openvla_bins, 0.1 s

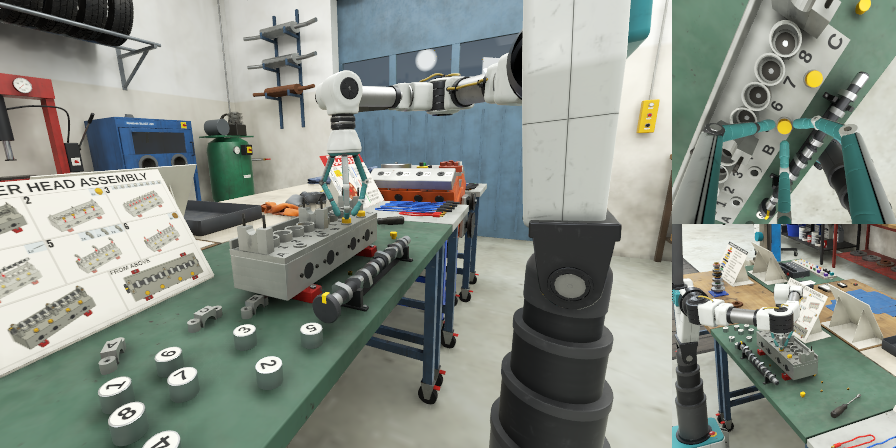R 25 -28 826, 4 97 23, 87 8 -48, 32, tips 0 -22 198, 20 11 199, -19 12 199. Base. Camera 1083, -4 -97 -23

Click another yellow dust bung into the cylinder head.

136 116 138 128 129 128 52 128 127 129 129 129 128 128 128 128 128 128 128
